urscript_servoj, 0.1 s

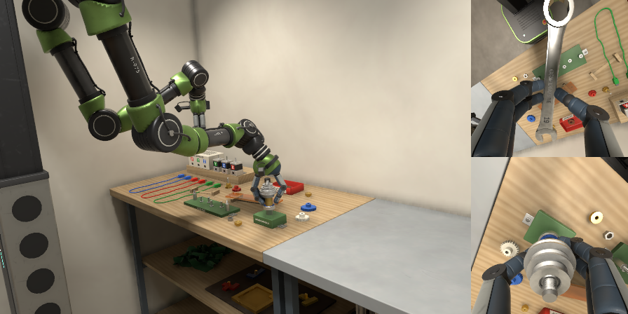R joints -11 13 74 -37 -69 -111, 579 -187 83, 0 0 -100, -64 77 0, 26, tips 0 -24 145, 12 21 146, -12 18 146. L joints -23 13 107 -37 -110 -116, 512 91 278, -5 -7 -100, 54 84 -9, 13, tips 0 15 144, 12 -15 146, -12 -15 146. Torso joints 841. Base. Camera -257 -1136 498, 59 78 -20, 79 -61 -8
servoj([-0.1928, 0.2199, 1.2922, -0.6445, -1.2010, -1.9309]) # right
rq_move(202) # right
set_thumb([0.000, -0.024, 0.145]) # right
set_index([0.012, 0.021, 0.146]) # right
set_middle([-0.012, 0.018, 0.146]) # right
servoj([-0.4061, 0.2320, 1.8702, -0.6454, -1.9116, -2.0191]) # left
rq_move(229) # left
set_thumb([0.000, 0.015, 0.144]) # left
set_index([0.012, -0.015, 0.146]) # left
set_middle([-0.012, -0.015, 0.146]) # left
set_torso([0.841])
set_base([0.000, 0.000, 0.0000])

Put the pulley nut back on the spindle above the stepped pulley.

servoj([-0.1933, 0.2188, 1.2943, -0.6450, -1.2020, -1.9309]) # right
rq_move(126) # right
set_thumb([0.000, -0.043, 0.146]) # right
set_index([0.012, 0.041, 0.146]) # right
set_middle([-0.012, 0.041, 0.147]) # right
servoj([-0.4062, 0.2321, 1.8721, -0.6457, -1.9126, -2.0198]) # left
rq_move(255) # left
set_thumb([0.000, -0.018, 0.124]) # left
set_index([0.012, 0.013, 0.132]) # left
set_middle([-0.012, 0.016, 0.128]) # left
set_base([0.000, 0.000, -0.0001])
